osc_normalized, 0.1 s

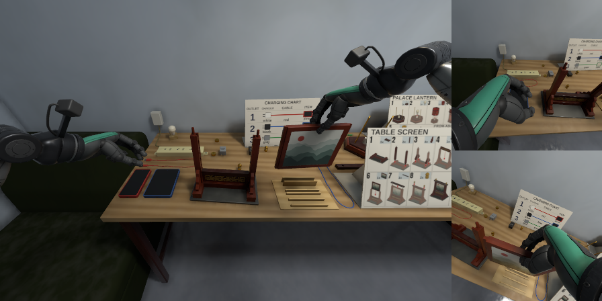R 555 -268 1118, 1 29 -96, 100 0 1, 11, tips 14 32 124, 25 57 126, 6 58 125, -10 43 56, -22 42 51. L 490 243 1052, 16 -61 -77, -97 -25 0, 20, tips 15 -29 124, 24 -65 126, 6 -64 125, -10 -40 66, -22 -39 59. Base. Head 0 30. Camera 136 0 1336, 81 0 -59, 0 -100 0

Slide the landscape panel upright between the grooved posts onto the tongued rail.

[-0.060, 0.070, 0.115, 0.000, 0.000, 0.000, 1.00, 0.000, 0.000, 0.000, 0.000, 0.000, 0.000, 0.000, 0.000, 0.000, 0.000, 0.000, 0.000, 0.000, 0.000, 0.000, 0.000, 0.000, 0.000, 0.000, 0.000, 0.000, 0.58, 0.000, 0.000, 0.000, 0.000, 0.000, 0.000, 0.000, 0.000, 0.000, 0.000, 0.000, 0.000, 0.000, 0.000, 0.000, 0.000, 0.000, 0.000, 0.000, 0.000]
